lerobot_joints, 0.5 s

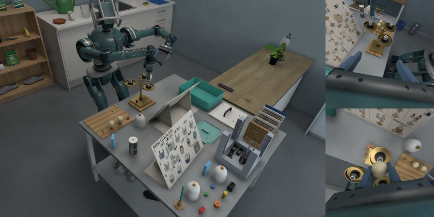R joints 104 6 -91 62 102 -98 -159, 526 -3 297, -2 -1 -100, 59 -81 0, 40. L joints 67 86 -59 111 -41 68 -62, 394 263 309, 14 -81 -57, -99 -17 0, 99. Torso joints 366. Base. Camera 1527 -1063 1193, -48 61 -63, 74 67 8
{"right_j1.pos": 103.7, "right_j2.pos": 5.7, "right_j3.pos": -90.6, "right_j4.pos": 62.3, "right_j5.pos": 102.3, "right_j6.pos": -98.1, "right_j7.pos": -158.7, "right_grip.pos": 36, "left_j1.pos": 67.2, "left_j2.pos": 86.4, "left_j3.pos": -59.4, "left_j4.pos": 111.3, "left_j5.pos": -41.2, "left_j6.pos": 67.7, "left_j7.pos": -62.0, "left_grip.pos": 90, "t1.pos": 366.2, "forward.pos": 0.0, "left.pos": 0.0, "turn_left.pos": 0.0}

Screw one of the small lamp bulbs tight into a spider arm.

{"right_j1.pos": 102.6, "right_j2.pos": 6.4, "right_j3.pos": -90.9, "right_j4.pos": 63.5, "right_j5.pos": 101.5, "right_j6.pos": -97.1, "right_j7.pos": -158.2, "right_grip.pos": 28, "left_j1.pos": 67.2, "left_j2.pos": 86.5, "left_j3.pos": -59.4, "left_j4.pos": 111.3, "left_j5.pos": -41.1, "left_j6.pos": 67.7, "left_j7.pos": -62.1, "left_grip.pos": 90, "t1.pos": 366.3, "forward.pos": 0.0, "left.pos": 0.1, "turn_left.pos": 0.0}
